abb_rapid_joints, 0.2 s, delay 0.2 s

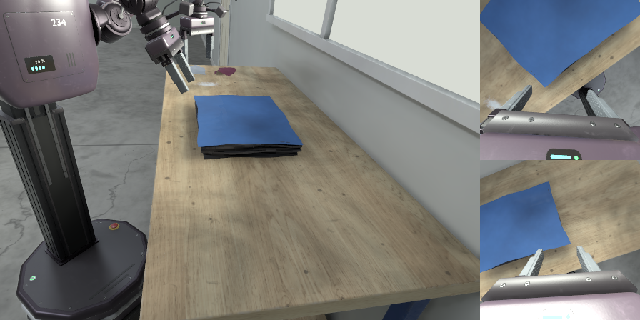R joints 134 1 -103 95 -58 17 164, 460 155 213, 38 28 -88, 51 -86 -5, 66. L joints 26 137 -7 130 -76 48 122, 293 383 212, 0 0 -100, 0 -100 0, 110. Torso joints 696. Camera 972 -378 442, -45 72 -52, 82 57 7
T_ROB_R: MoveAbsJ [133.9,0.7,-103.0,95.5,-58.1,16.9,163.7], vmax, fine, tool0;
T_ROB_R: g_MoveTo 66.3;
T_ROB_L: MoveAbsJ [25.8,137.3,-6.7,130.4,-76.5,47.5,122.4], vmax, fine, tool0;
T_ROB_L: g_MoveTo 110.0;
Set_torso [695.8];

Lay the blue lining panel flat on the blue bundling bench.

T_ROB_R: MoveAbsJ [126.4,-6.8,-110.1,88.2,-44.6,4.0,153.1], vmax, fine, tool0;
T_ROB_R: g_MoveTo 60.2;
T_ROB_L: MoveAbsJ [25.8,137.3,-6.7,130.4,-76.5,47.6,122.4], vmax, fine, tool0;
